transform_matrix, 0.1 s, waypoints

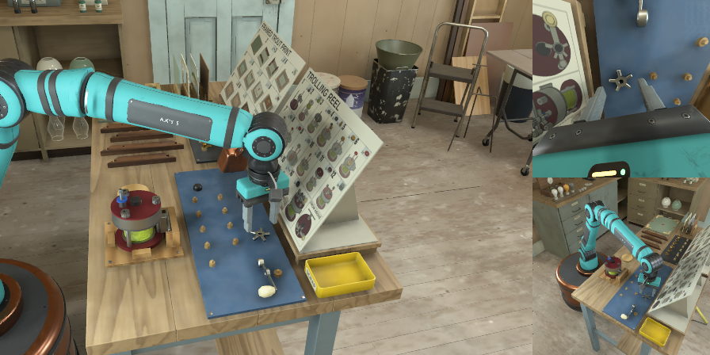R 664 -559 45, 0 0 -100, -99 11 0, 58. Camera 113 -1252 742, 53 65 -54, 80 -60 6
matrix: -0.109 -0.994 0.000 0.664 -0.994 0.109 -0.002 -0.559 0.002 0.000 -1.000 0.045; gripper: 0.058

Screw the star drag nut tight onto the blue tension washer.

matrix: -0.117 -0.993 -0.004 0.665 -0.993 0.117 0.002 -0.559 -0.001 0.004 -1.000 0.039
